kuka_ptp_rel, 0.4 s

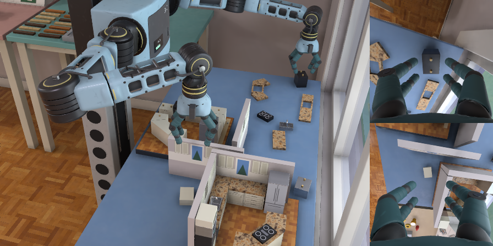R joints 84 96 -72 133 99 -98 28, 326 -350 227, 0 0 -100, 99 16 0, 56, tips 19 -36 131, 19 36 131, -19 36 131, -19 -36 131. L joints 72 43 -74 51 -102 85 24, 585 395 76, 0 0 -100, 95 30 0, 50, tips 19 33 131, 19 -33 131, -19 -33 131, -19 33 131. Torso joints 704. Base. Camera 548 -1182 894, -23 78 -59, 96 28 0

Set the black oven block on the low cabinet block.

R: PTP_REL {A1 0.01, A2 0.07, A3 0.00, A4 0.06, A5 0.01, A6 0.02, A7 -0.01}
R: GRIP(56.1)
L: PTP_REL {A1 -2.40, A2 -2.42, A3 -0.39, A4 -4.52, A5 -0.14, A6 -3.52, A7 -1.44}
L: GRIP(50.5)
